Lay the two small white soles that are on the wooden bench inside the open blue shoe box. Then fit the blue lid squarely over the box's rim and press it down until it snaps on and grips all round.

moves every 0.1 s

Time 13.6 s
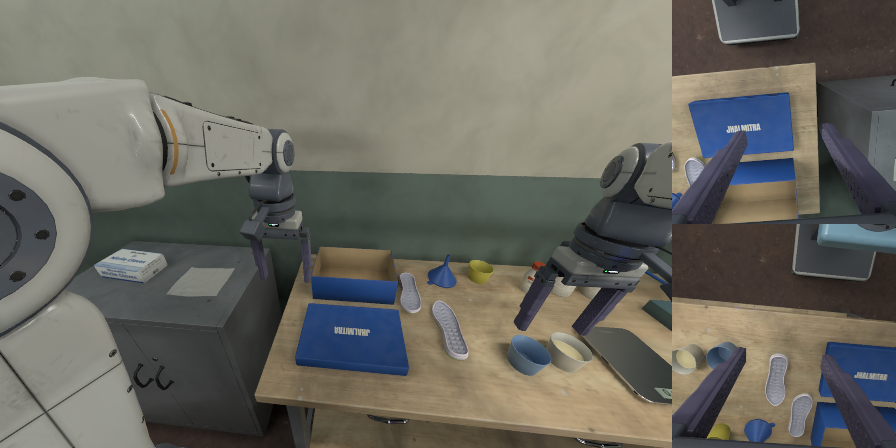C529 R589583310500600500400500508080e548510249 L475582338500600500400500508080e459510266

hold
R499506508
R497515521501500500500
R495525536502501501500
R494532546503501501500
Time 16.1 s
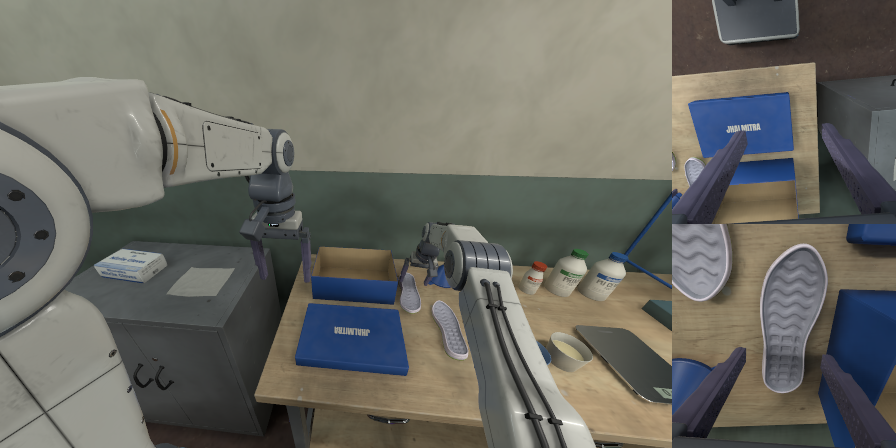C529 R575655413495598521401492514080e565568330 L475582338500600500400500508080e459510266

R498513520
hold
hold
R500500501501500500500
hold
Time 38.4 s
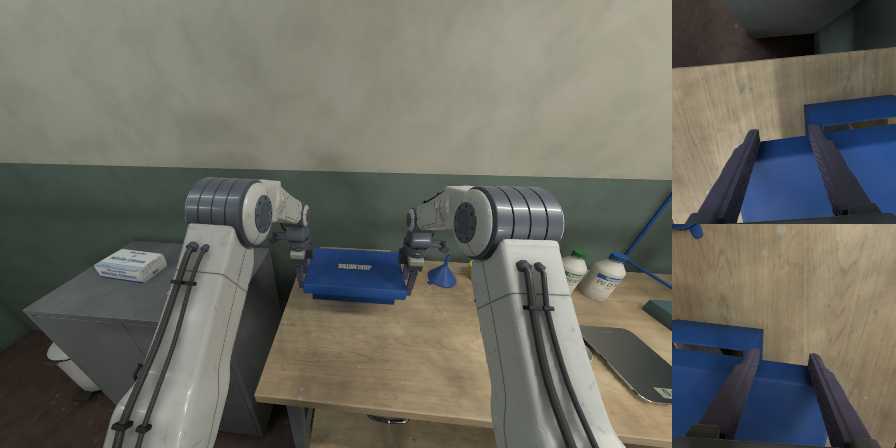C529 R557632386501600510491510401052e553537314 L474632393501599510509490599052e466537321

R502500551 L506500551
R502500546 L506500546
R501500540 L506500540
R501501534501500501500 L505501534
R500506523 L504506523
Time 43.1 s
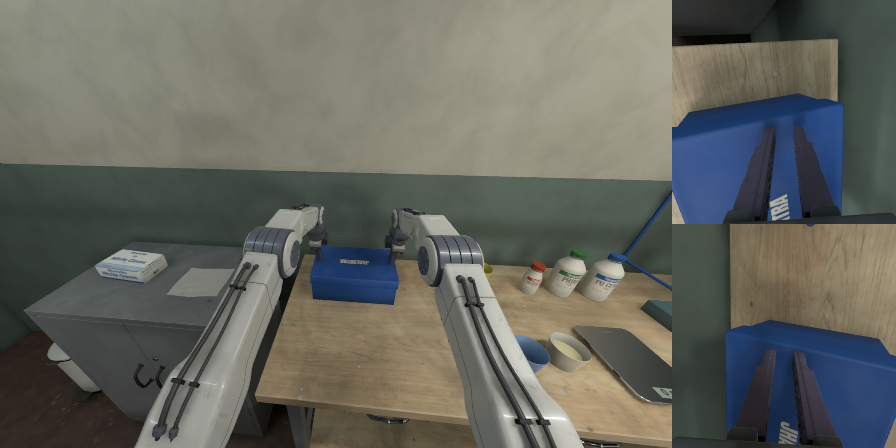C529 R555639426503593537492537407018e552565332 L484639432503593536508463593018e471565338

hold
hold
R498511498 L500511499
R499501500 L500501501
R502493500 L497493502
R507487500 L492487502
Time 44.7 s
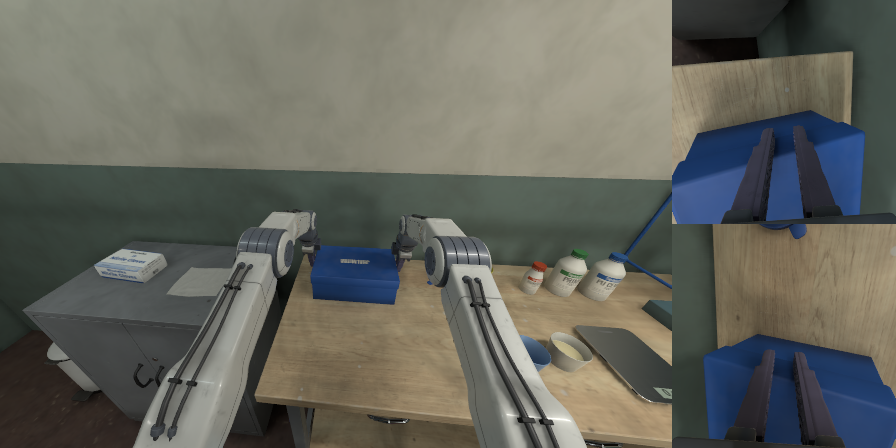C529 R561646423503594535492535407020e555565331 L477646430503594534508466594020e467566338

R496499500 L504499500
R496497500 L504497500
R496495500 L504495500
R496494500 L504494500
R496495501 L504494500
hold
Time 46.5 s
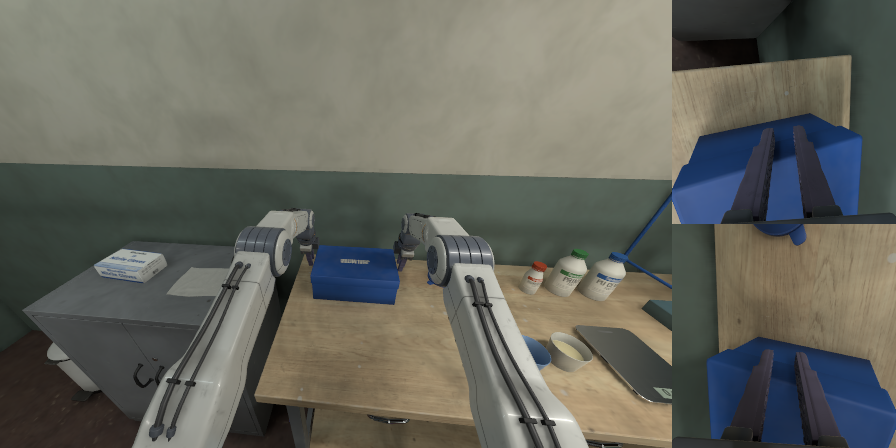C529 R563645423503594534492534406023e556564330 L475645430503594534508466594020e466565338

R509463493 L490462495
R509456487500500500526 L488456489500500500537
R509455481 L487455483
R508458477500500500515 L488459479500500500515
R506466479 L490466481
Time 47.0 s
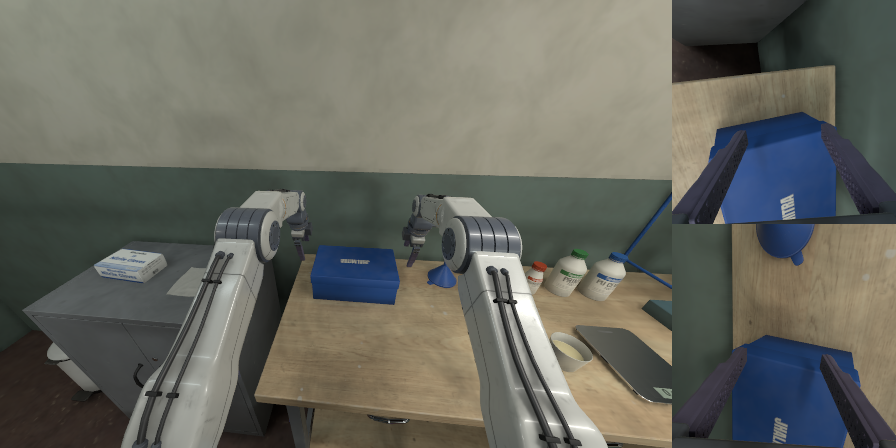C529 R567627418503594535492535407078e558550323 L470627426503594534508466594079e463551332

R505474483 L492473484
R503485490 L495485491
L498493496
hold
L500500500
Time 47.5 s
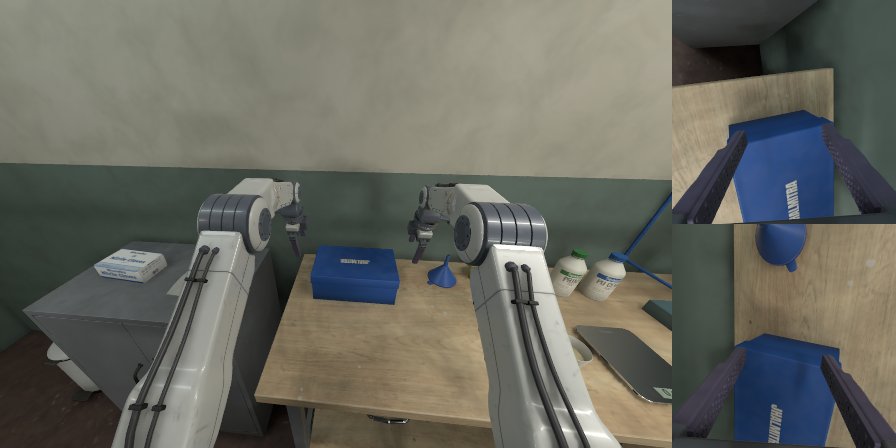C529 R569619412503594535492535407080e558543319 L468618421503594534508466594080e462544327

hold
hold
hold
hold
hold
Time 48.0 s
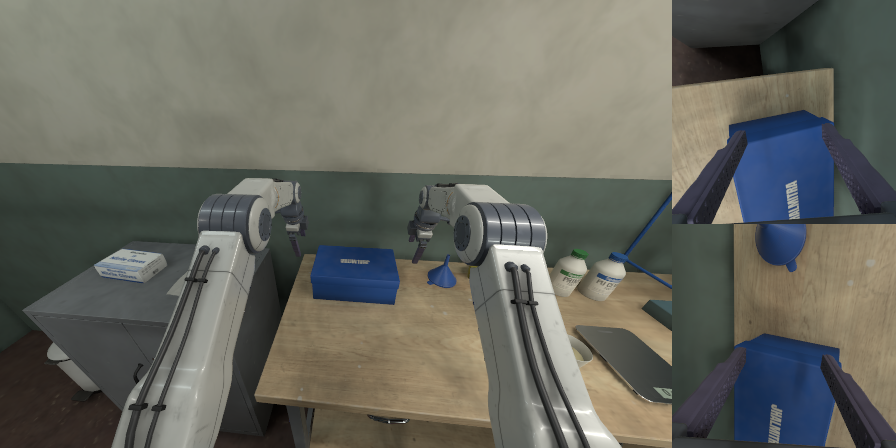C529 R569619412503594535492535407080e558544319 L468618421503594534508466594080e462544327

hold
hold
hold
hold
hold
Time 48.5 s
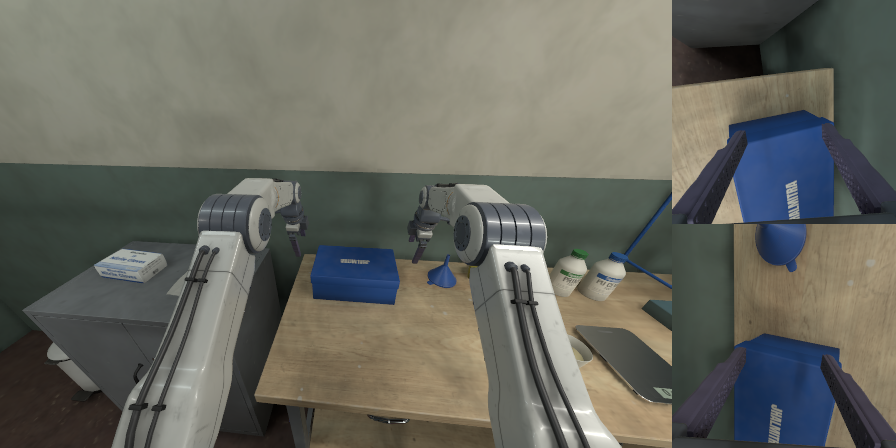C529 R569619412503594535492535407080e558544319 L468618421503594534508466594080e462544327

done
